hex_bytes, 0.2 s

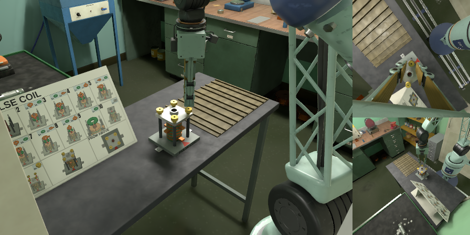R 44 508 892, 0 100 0, 3 0 -100, 35. Base. Camera 693, 0 55 83, 100 0 0

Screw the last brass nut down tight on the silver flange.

8018037EF800800800CCA800800800
